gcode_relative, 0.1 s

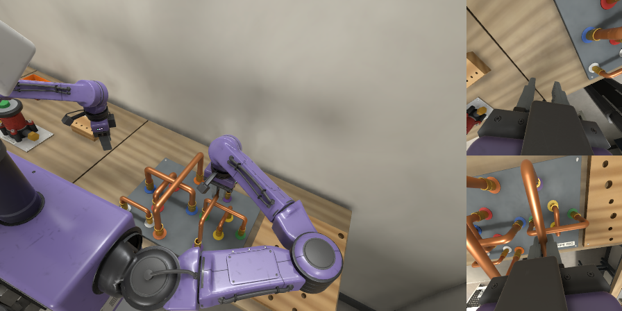R 413 -223 1043, 0 0 -100, -1 -100 0, 13. L 425 233 1033, 0 -1 -100, -71 -70 0, 36. Base. Camera -39 -369 1741, 66 18 -73, 40 -91 14

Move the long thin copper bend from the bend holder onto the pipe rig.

T1 G91 G1 X0.0 Y0.0 Z0.0 A0.0 B0.0 C0.0 S0.0
